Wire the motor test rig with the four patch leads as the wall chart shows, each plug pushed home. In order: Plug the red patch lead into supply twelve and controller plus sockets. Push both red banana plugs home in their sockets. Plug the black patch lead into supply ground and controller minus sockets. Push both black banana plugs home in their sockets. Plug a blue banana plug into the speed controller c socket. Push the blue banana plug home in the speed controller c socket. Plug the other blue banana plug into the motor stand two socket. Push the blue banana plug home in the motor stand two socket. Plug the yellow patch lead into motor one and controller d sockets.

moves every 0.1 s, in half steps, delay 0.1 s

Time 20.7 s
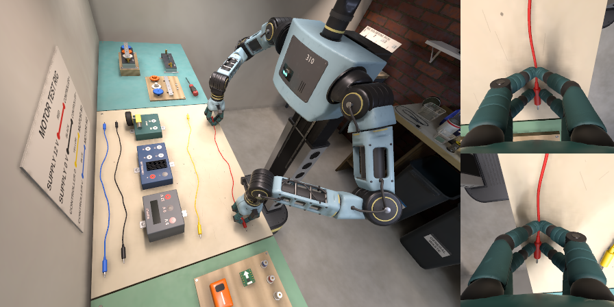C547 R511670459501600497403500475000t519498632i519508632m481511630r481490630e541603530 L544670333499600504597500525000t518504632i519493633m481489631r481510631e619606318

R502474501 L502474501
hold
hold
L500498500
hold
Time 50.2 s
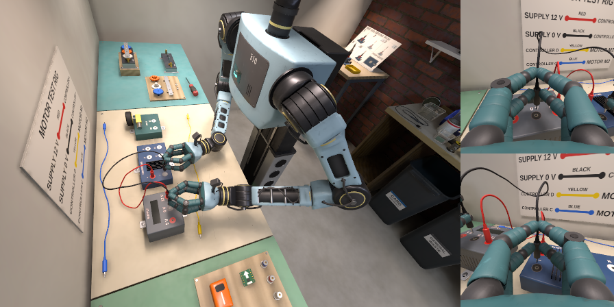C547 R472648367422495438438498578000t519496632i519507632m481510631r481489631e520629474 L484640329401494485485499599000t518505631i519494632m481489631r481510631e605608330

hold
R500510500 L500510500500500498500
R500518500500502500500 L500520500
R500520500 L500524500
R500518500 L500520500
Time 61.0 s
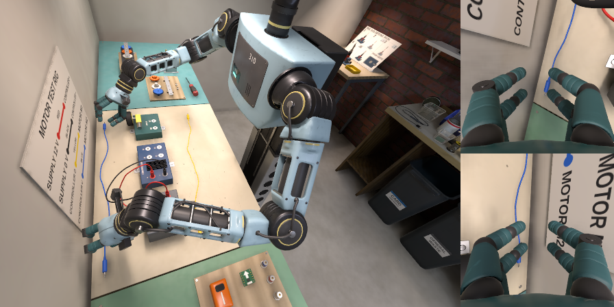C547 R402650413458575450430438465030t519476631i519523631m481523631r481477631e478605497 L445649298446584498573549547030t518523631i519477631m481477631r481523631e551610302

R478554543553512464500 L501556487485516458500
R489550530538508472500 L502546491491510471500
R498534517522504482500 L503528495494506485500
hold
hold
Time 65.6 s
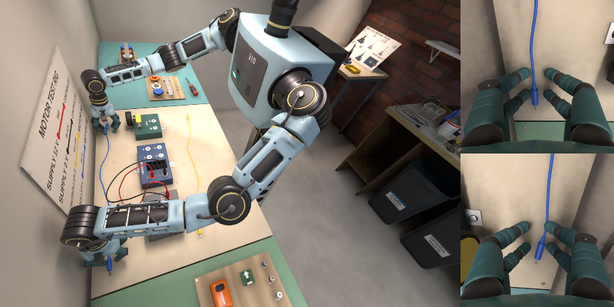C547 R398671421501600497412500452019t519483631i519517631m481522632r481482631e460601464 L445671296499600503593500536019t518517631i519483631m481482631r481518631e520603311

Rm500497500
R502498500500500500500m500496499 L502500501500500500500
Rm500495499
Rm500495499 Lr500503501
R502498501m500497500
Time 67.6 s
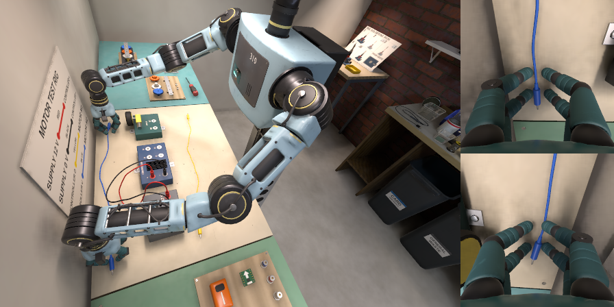C547 R398671421501600497412500452010t519487631i519513631m481514631r481483631e460601463 L445671296498600503593500536010t518513631i519487631m481487631r481518631e519603311

Rt500505500i500494500m500495500r500505500 Lt500495500i500505500m500505500
Rt500505500i500494500m500500499r500501500 Lt500495500i500505500m500505500r500499500
Rt500505500i500494500m500501500 Lt500496500i500505500m500505500
Rt500505500i500494500 Lt500498499i500503499m500503499r500495498
Rt500506500i500493499 Lt500493497i500510495m500510495r500486496
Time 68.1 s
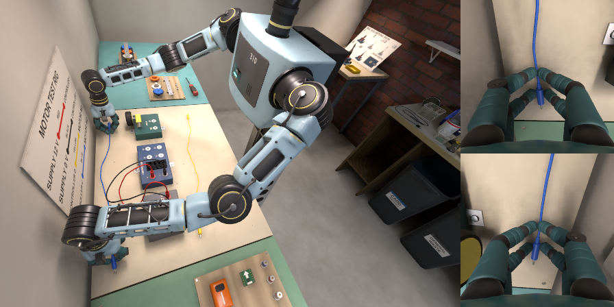C547 R398671421501600497412500452000t519494632i519507632m481512631r481485632e460601463 L445671296498600503593500537000t518507632i519493632m481492631r481518632e519603311

Rt500505498i500492497m500493498r500507498 Lt500489494i500517491m500516491r500479492
Rt500510495i500485493m500486495r500515495 Lt500487493i500520489m500519489r500477490
Rt500515492i500478488m500479491r500522491 Lm500519490r500478491
Rt500515492i500477487m500479490r500522490
Rt500515492i500477487
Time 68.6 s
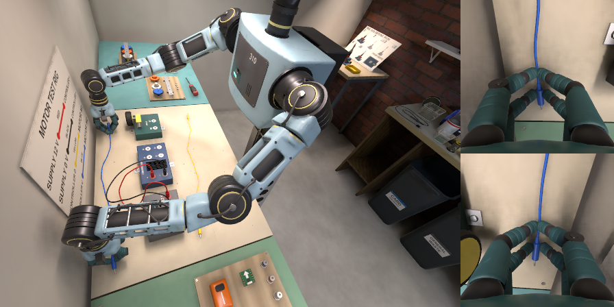C547 R398671421501600497412499452000t519496632i519506632m481509631r481488631e460601463 L445671296498600503593501536000t518505630i519494631m481494630r481515631e520603311

hold
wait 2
R502498501 L500498500
R502492501 L500490500
R502480501 L500480500
R502470501 L502468500
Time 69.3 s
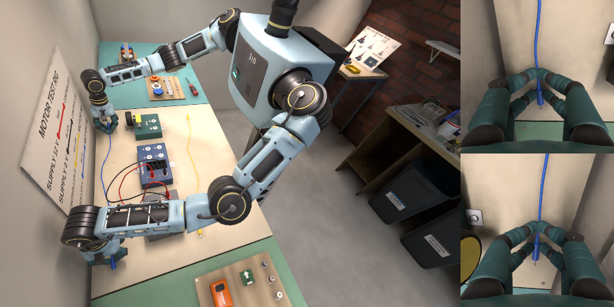C547 R398670421501600497412500452000t519496632i519506632m481509631r481488631e460601464 L445670296498600503593501536000t518505630i519494631m481493631r481514631e520604311

R504470501 L504472501
hold
L502492501
hold
Rt500512493i500480489m500482491r500518491
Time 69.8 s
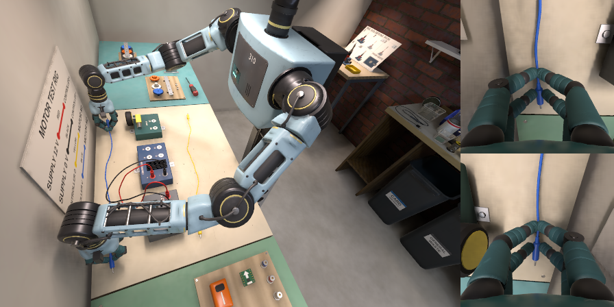C547 R398667421501600497412500452000t519496632i519506632m481509631r481488631e460601466 L445667296498600503593501536000t518505630i519494631m481493631r481514631e521603309

Rt500505497i500490495m500492497r500509497
Rt500503498i500493497m500494498r500507498
R502484501499500504500r500507498 L504484501499500504500
R503464503496500509500t500504498i500494497 L504464499496500509500
R507432504493500520500t500504498 L504430499493500520500
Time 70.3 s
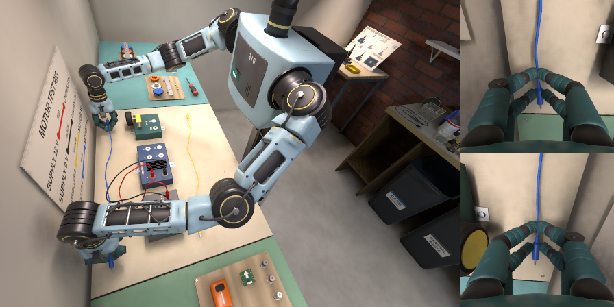C547 R398666421500600497412499452000t519494632i519506632m481510632r481487632e460601466 L445666296497600503593502536000t518505630i519494631m481493631r481514631e521603309

R512404505489500530500 L504398501489500530500
R516382506485500539500t500503498 L504372501485500539500
R518374506480500544500i500494497 L505360503482498544500
R516392504474508536500 L501370504492486541500
R514418505469516523500i500495497 L495390505506468538500
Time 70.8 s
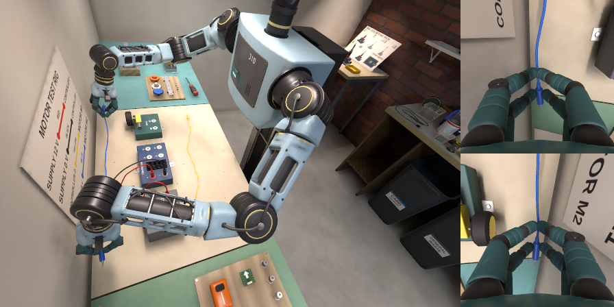C547 R399643422474596486416471455000t519494631i519506632m481510632r481487632e466600485 L444641295471595493588530536000t518505630i519494631m481493631r481514631e535604301

R514446505465526509500t500503498 L491412506518454530500
R514460507464530503500 L490430511523446527500
R518470508463532501500 L494440518525444527500
R521474509466534503500 L499446527526444528500
R525478508466534503500t500502499i500496498e536502542 L506450538528446530500
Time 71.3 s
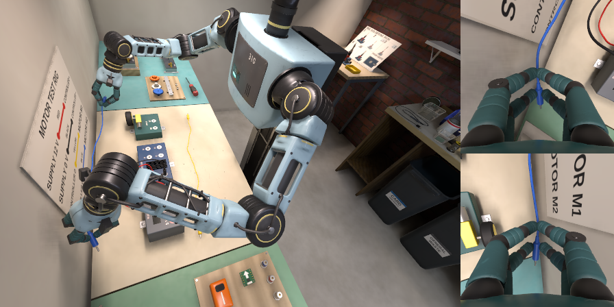C547 R402635422466589471411459478000t519494630i519506631m481510632r481487632e471601493 L442627297456590493566537565000t518505630i519494631m481493631r481514631e538606301

R525482508465534501500 L512454548531450533500
R526486506463534501500 L519460559537458538500e542540528
R526490506463532501500 L528464567540466541500
R528494505463532501500 L538470577543476545500
R530498505461530502500 L544474582545486546500
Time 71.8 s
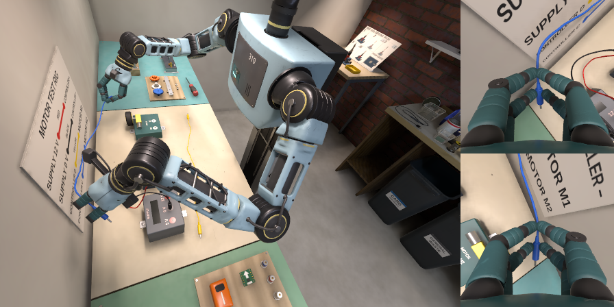C547 R407631423455579458411457514000t519493630i519506631m481510632r481487632e482602503 L446617310434575498530529591000t518505630i519494631m481493631r481514631e548615308

R530504505461528500500 L549478587549494545500
R530508505459526500500 L552482588551500545500
R530510505458526498500 L554486591550506543500
R532512504458524498500 L555490593550512543500
R534516506458524496500 L556494599552516540500
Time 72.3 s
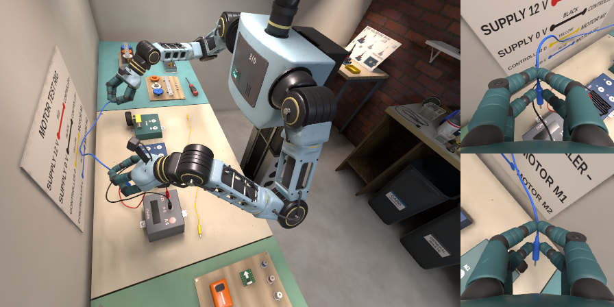C547 R412633424446565446416465542000t519494630i519506631m481510632r481487632e495605508 L455613329415549520525503597000t518505630i519494631m481493631r481514631e569624324

R539518507458522496500t500502499 L557498603553518538500
R544520511456522497500 L557504611555518536500
R549520514456522497500 L557508617552520532500
R554522519457524501500 L553516625546514527500
R557520522458524505500i500497498 L545526629539508523500e571470585
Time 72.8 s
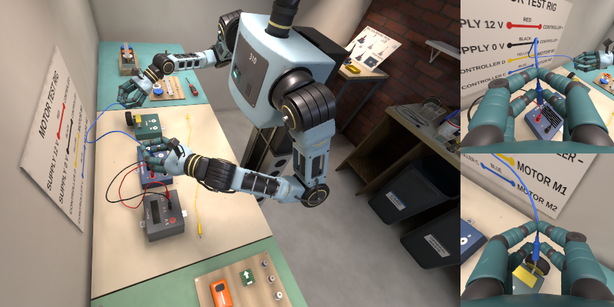C547 R421636426438548438424484563000t519493630i519506631m481510632r481487632e514610508 L467613352411516543539476589000t518505630i519494631m481493631r481514631e589622340

R560520526460524512500 L531542630523492517500
R561520530463524518500 L519554629507476513500
R561520530465522525500 L503564615490462511500
R557520529468520529500 L488566596478452512500
R552520526469518533500 L478574576470448512500
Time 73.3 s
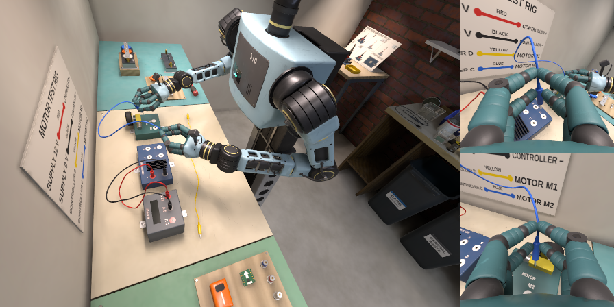C547 R432639431425526439435493576000t519494630i519507630m481510632r481487632e532609507 L470622375405504531529474592000t518505630i519494631m481493631r481514631e598617357

R548524525470518537500 L478582557463448509500
R545528522475514538500 L477596541459452509500
R543532522478510537500 L479598532454456508500
R538534519485506531500 L482588527463466508500
R529532515491504521500 L488572524472478503500
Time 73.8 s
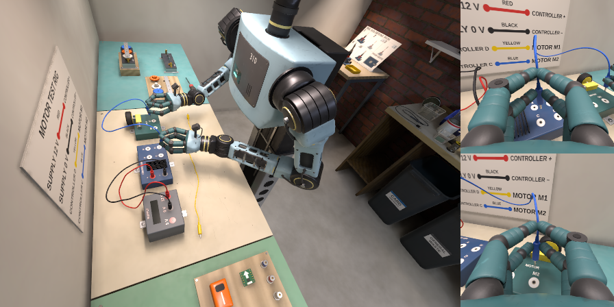C547 R441644436417496445445493583000t519494630i519507630m481510632r481487632e536606508 L465640385400499496496501600000t518505630i519494631m481493631r481514631e588623353

R518522508 L493548512
L497526505494496500500
R504504499499500502500
hold
hold
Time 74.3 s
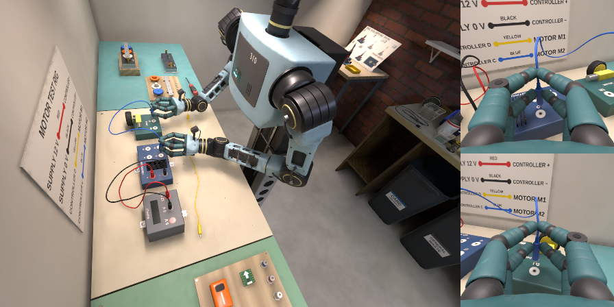C547 R444648438417488446447491584000t519494630i519507630m481510632r481487632e535607507 L464648387401497489489510599000t518505630i519494631m481493631r481514631e581626356

hold
hold
hold
R501498496 L500500494
hold
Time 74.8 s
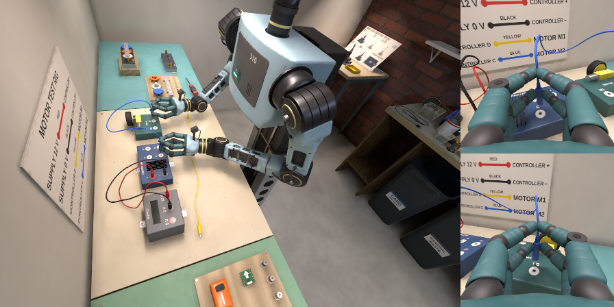C547 R444648438417487446447492584000t519494630i519507630m481510632r481487632e535608507 L464648387401497489489510599000t518505630i519494631m481493631r481514631e581626356

R499500496
hold
R500500498
hold
hold
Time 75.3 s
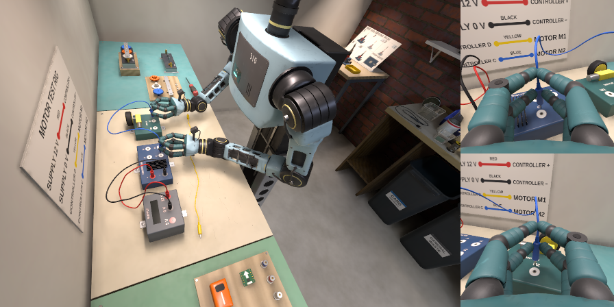C547 R444648438417487446447492584000t519494630i519507630m481510632r481487632e535608507 L464648387401497489489510599000t518505630i519494631m481493631r481514631e581626356

hold
hold
R502506500502500500500 L501508498500500498500
R502514500 L502516500
R502518500 L502520500501500498500
R502516500 L500518500
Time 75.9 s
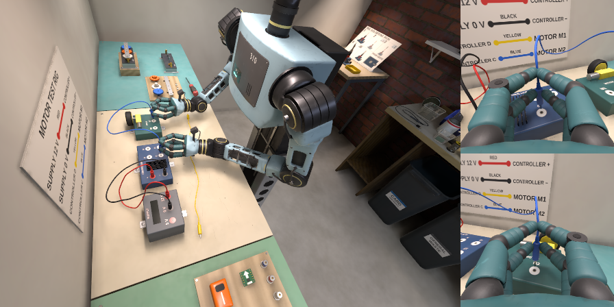C547 R444649438417488446447491584000t519494630i519507630m481510632r481487632e535608506 L464649387401498489489510599000t518505630i519494631m481493631r481514631e581626356

R504514499 L500514498
R504512499 L500512498
R504512499 L500514498
R504512499 L500514498
hold
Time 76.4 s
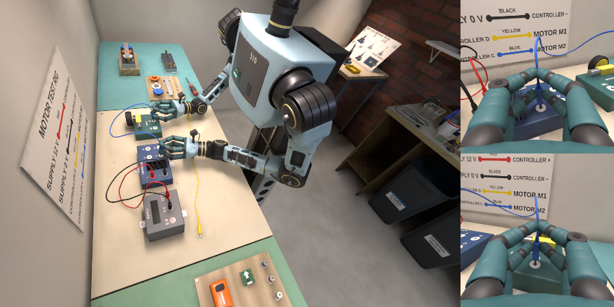C547 R444652438417488446447491584000t519494630i519507630m481510632r481487632e534609506 L464652387401498489489509599000t518505630i519494631m481493631r481514631e579626355

hold
Rt500500499i500498498
R500500500r500502499
Ri500498499
hold
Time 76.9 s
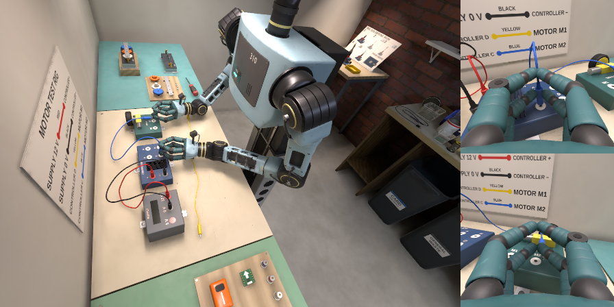C547 R445653438417488446447491584000t519493630i519507630m481506630r481492630e534610505 L464653387401499489489509599000t518505630i519494631m481493631r481514631e579627355

Rt500501500i500497499
Rt500497501i500503501m500498501r500503501
Ri500502501
Rt500498501r500504501
R500498498t500493501i500508501m500505500r500496500
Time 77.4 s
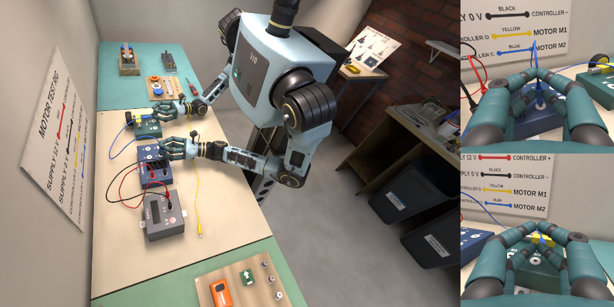C547 R445653438417488446447491584001t519490630i519508631m481506632r481492632e534610505 L463653387401499489489509599000t518505630i519494631m481493631r481514631e579627355

R489488497508496490500t500484500i500518500m500517499r500484499
R477476491516492475500i500516500
R461466485527484460500t500491500i500511500
R451464479534480448500i500504500
R454468475539478443500r500498500
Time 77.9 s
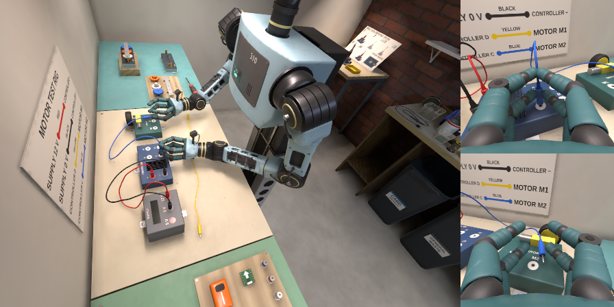C547 R441651437418501443443491582032t519476631i519524631m481521631r481479631e534606509 L464653387401499489489509599000t518505630i519494631m481493631r481514631e579627355

R462472475540478438500t500501500e481500507
R478478479541480436500i500499500
R488482485543486435500
R498488492546492437500t500501500
R501492498548500438500i500499500
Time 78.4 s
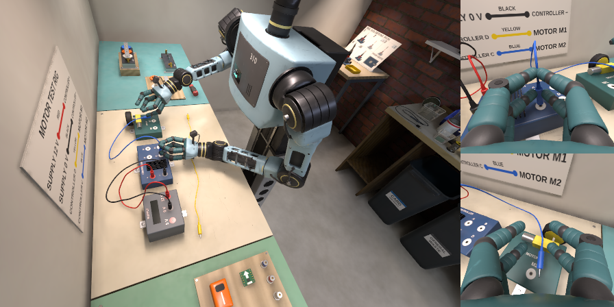C547 R434646433438549439429498571032t519476631i519524631m481523631r481477631e529605511 L464653387401499489489509599000t518505630i519494631m481493631r481514631e579627355

R500494502551506441500e379516488
R495498503553512443500
R489504505554518447500
R483510506555520449500
R485508504542516462500
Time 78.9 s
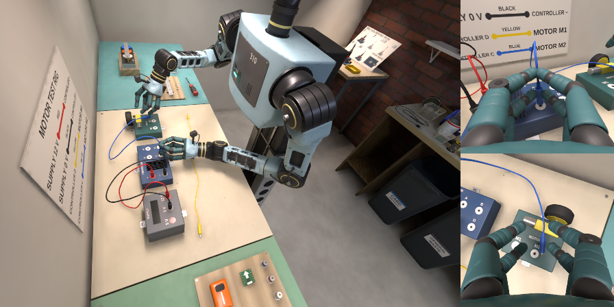C547 R434647433467589467434503575030t519477631i519523631m481523631r481477631e500611505 L463653387401499489489509599000t518505630i519494631m481493631r481514631e579627355

hold
hold
hold
R504500499502500500500
hold
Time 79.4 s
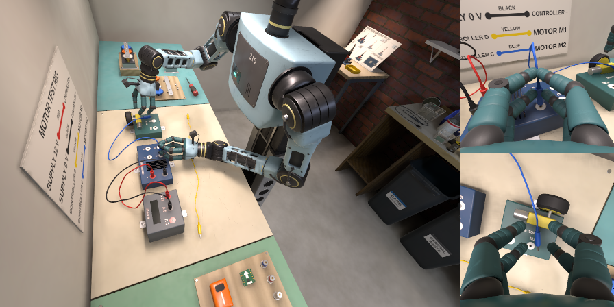C547 R432648434478596482438500579030t519477631i519523631m481523631r481477631e493611501 L463653387401499489489509599000t518505630i519494631m481493631r481514631e579627355

hold
hold
R497522497500496500500t500505500i500495500m500496500r500505500
R492542494501492498500
R490550492t500501500i500499500m500499500r500501500
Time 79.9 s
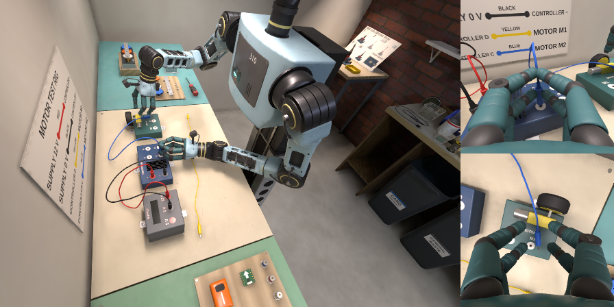C547 R432650434478596483438500578026t519479631i519521631m481522631r481479631e493612500 L463653387401499489489509599000t518505630i519494631m481493631r481514631e579627355

R492540492t500504499i500493498m500493499r500507498
R494528493t500501500i500499500m500500501r500501500
R499516494t500506499i500492498m500493498r500508498
R499510496t500499501i500501501m500501501r500499501
Ri500502501r500498501
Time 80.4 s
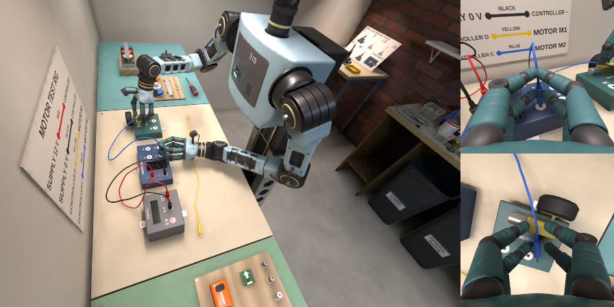C547 R430656433480596483436500577018t519483631i519517630m481518631r481483630e493613498 L463653387401499489489509599000t518505630i519494631m481493631r481514631e579627355

Rm500502501
R502498500t500499500
Rr500499500
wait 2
R502500500497500505500t500505500i500495500m500495500r500505500
R502502500495500505500
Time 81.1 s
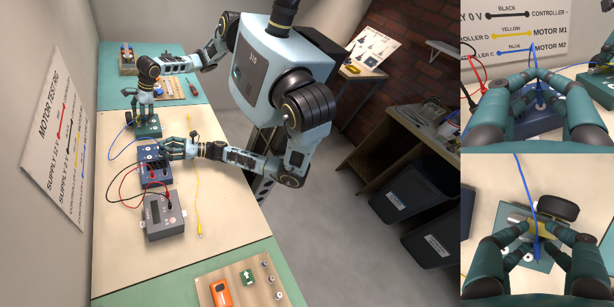C547 R430657433480596483436500577020t519482631i519518631m481518631r481482631e493613498 L463653387401499489489509599000t518505630i519494631m481493631r481514631e579627355

Rt500505500i500494500m500495500r500505500
Rt500505500i500494500m500494500r500505500
Rt500505500i500495500m500495500r500505500
R501498498500500502500t500505500i500494500m500497500r500503500
Rt500505500i500494500m500500499r500500499
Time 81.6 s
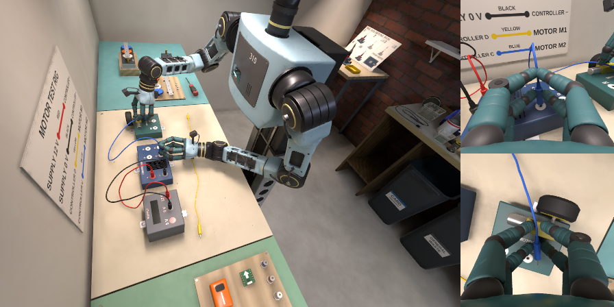C547 R430657433477595481436500577004t519490631i519510631m481512632r481487632e494613499 L463653387401499489489509599000t518505630i519494631m481493631r481514631e579627355

Rt500505500i500495500r500500499
Rt500504498i500494497m500490496r500510496
Rt500509495i500486492m500480492r500519492
Rt500515491i500477486m500473487r500527487
Rt500515491i500477485m500472485r500528485
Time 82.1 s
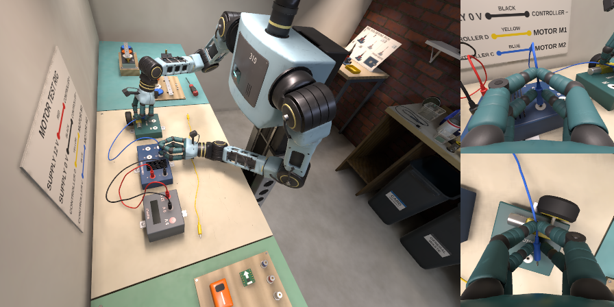C547 R430657433477595481436500577000t519494630i519505630m481511631r481488631e494613499 L463653387401499489489509599000t518505630i519494631m481493631r481514631e579627355

Rt500515492i500477486
hold
Rt500508496i500486492m500480491r500520491
Rt500501499i500496497m500490496r500510496
R507490502495500503500t500499500i500499499m500493498r500508498
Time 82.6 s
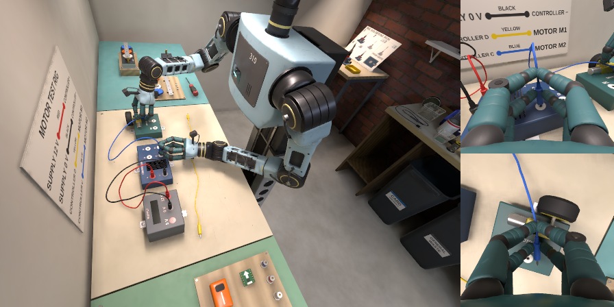C547 R430657433477595481436500577000t519494630i519506630m481511632r481488631e494613499 L463653387401499489489509599000t518505630i519494631m481493631r481514631e579627355

R517474508486502512500
R526458514475502523500m500492497
R533452516463502534500
R531454515457500542500
R523460511455500549500
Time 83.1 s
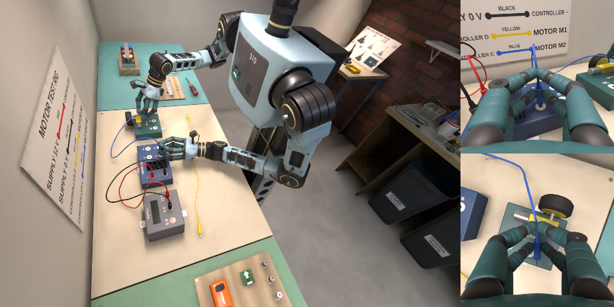C547 R434651435465588468436503577000t519493630i519506630m481512632r481488632e503610506 L463653387401499489489509599000t518505630i519494631m481493631r481514631e579627355

R512468505453498551500
R502478501454498553500
R500486502454500553500
R507492504454506553500
R518498506456512553500
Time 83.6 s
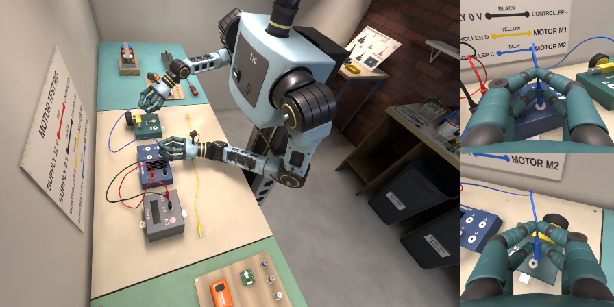C547 R435645435437552442434505575000t519493630i519506630m481512632r481488632e529604512 L463653387401499489489509599000t518505630i519494631m481493631r481514631e579627355

R527502510458516554500i500497499
R534508512459518556500t500502500
R538512511461518557500e529512478
R538518511464518555500t500502499e519528468
R534524506471516549500t500502499
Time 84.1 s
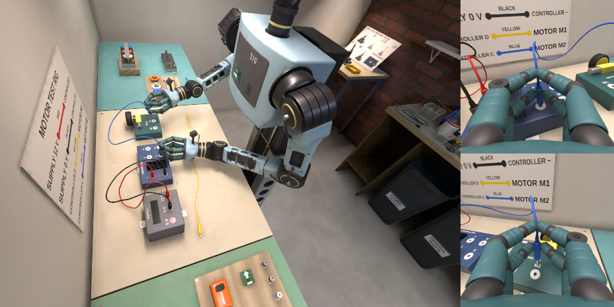C547 R441645437419507442442502581000t519493631i519506630m481512632r481488632e538604509 L463653387401499489489509599000t518505630i519494631m481493631r481514631e579627355

R528524503479510538500
R518516499
hold
hold
hold
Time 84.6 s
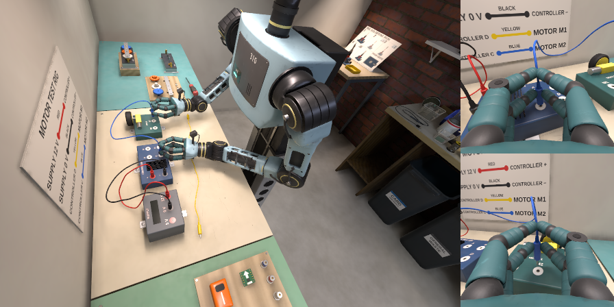C547 R444648438417488446445501584000t519493630i519506630m481512632r481488632e538609505 L463653387401499489489509599000t518505630i519494631m481493631r481514631e579627355

R500500498
hold
hold
R500506498500502500500
R497512497502502500500
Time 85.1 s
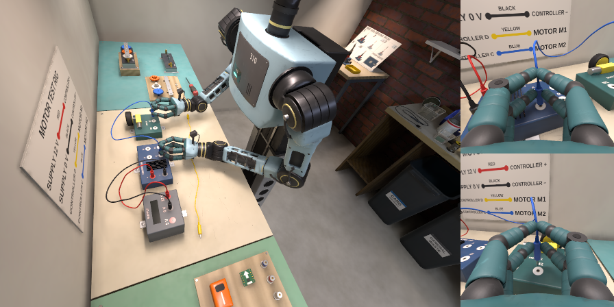C547 R444648438417488446446501584000t519493630i519506630m481512632r481488632e538609505 L463653387401499489489509599000t518505630i519494631m481493631r481514631e579627355

R497516497
R500514498
R501512498
R502510500
R500508498
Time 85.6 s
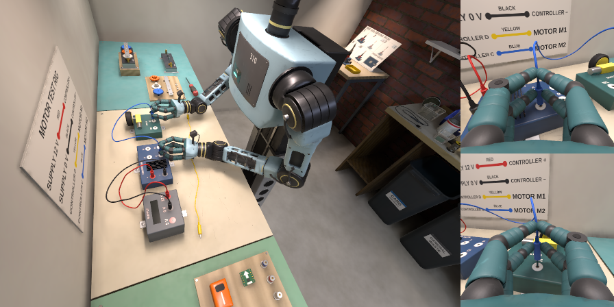C547 R444651438416488447446500584000t519493630i519506630m481512632r481488632e537610504 L463653387401499489489509599000t518505630i519494631m481493631r481514631e579627355

R500508500
Ri500496499
hold
hold
hold
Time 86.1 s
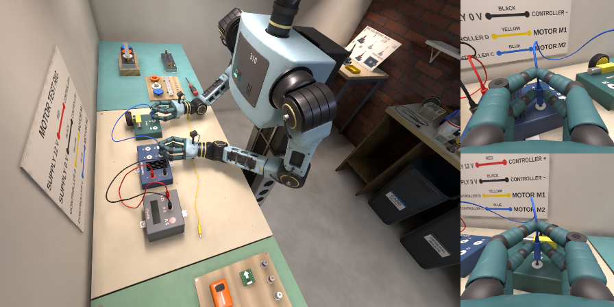C547 R444652438416488447446500584000t519493630i519506631m481512632r481488632e537610503 L463653387401499489489509599000t518505630i519494631m481493631r481514631e579627355

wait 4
R500502498
hold
hold
R501502498
hold
hold
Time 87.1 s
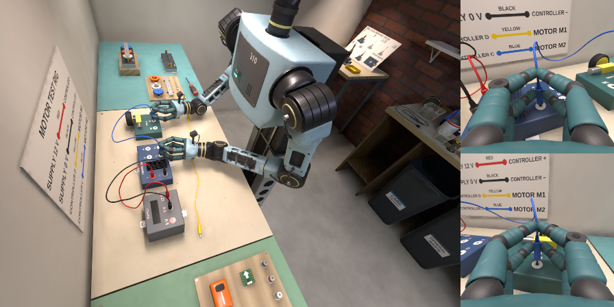C547 R444652438416488447446500584000t519493630i519506631m481512632r481488632e537611503 L463653387401499489489509599000t518505630i519494631m481493631r481514631e579627355

hold
hold
R500504500
R500506498
Ri500497498
R501506498
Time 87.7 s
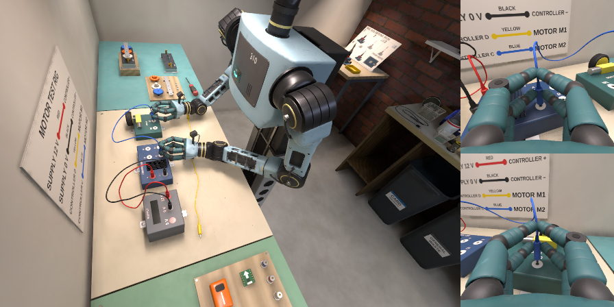C547 R444652438416488447446500584000t519493630i519506631m481512632r481488632e537611503 L463653387401499489489509599000t518505630i519494631m481493631r481514631e579627355

R502506500
R502506500
hold
hold
hold
